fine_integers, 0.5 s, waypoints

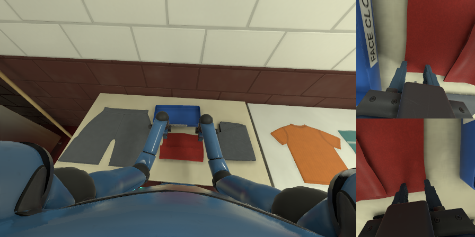R 490 -127 848, 0 0 -100, 100 0 0, 38. L 492 129 848, -1 0 -100, -100 0 1, 38. Base. Camera 101 5 1647, 56 4 -83, 8 -100 0
49013,-12671,84794,-22216,-22183,32,3799,49156,12888,84757,22170,-22197,-73,3828,0,0,0

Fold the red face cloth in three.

49175,-12739,83264,-22227,-22187,10,3799,49290,12807,83149,22175,-22204,-53,3828,6,8,-3
